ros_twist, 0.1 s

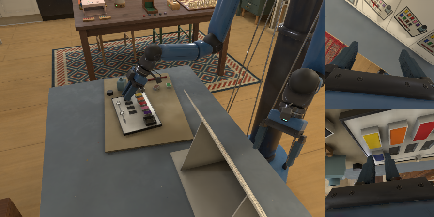R 632 -255 858, 57 -13 -81, 21 98 0, 25. L 435 353 929, 47 18 -87, 17 -98 -11, 94. Base. Camera 981 619 1505, -41 -67 -62, -85 53 -1

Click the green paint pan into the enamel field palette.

right_twist: {linear: {x: -0.011, y: -0.002, z: 0.059}, angular: {x: -0.03, y: 0.05, z: 0.09}}
right_gripper: {position: 0.035}
left_twist: {linear: {x: 0.000, y: 0.000, z: 0.000}, angular: {x: 0.00, y: 0.00, z: 0.00}}
left_gripper: {position: 0.094}
cmd_vel: {linear: {x: 0.000, y: 0.000}, angular: {z: 0.00}}
